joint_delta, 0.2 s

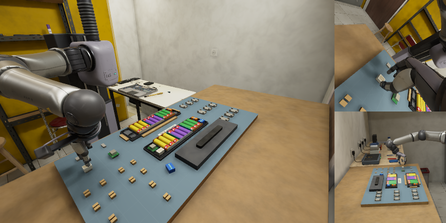R joints 98 69 71 74 -71 -115 -158, 391 -404 61, 0 0 -100, -96 27 0, 14, tips 13 21 104, 13 58 105, 5 36 62, -8 33 56. Torso joints 755. Base. Camera 745 -580 350, -42 80 -44, 89 45 -4

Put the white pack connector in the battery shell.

R486497493493502519496501t500500500i500500500m500500500r500500500
